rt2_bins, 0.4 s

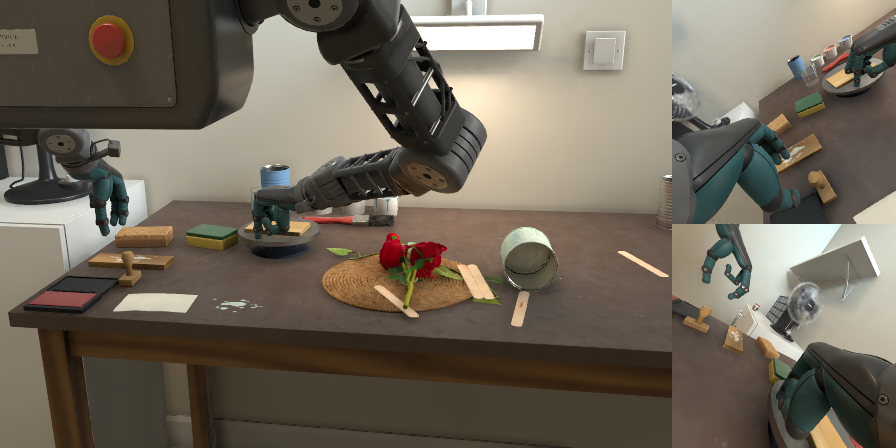R 570 -13 54, 20 41 -89, 39 80 45, 0, tips 21 44 80, 17 50 125, 6 43 75, -10 40 66. L 416 223 116, 1 -1 -100, -100 -7 -1, 44, tips 15 -17 124, 24 -76 125, 6 -77 125, -10 -40 66. Base. Camera -791 -404 502, 94 17 -29, 17 -99 -2

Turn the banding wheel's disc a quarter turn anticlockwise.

0 127 107 128 128 128 128 255 128 128 128 128 128 128 128 128 128 128 128 128 128 128 128 128 128 128 137 128 128 128 128 128 128 128 128 128 128 128 128 128 128 128
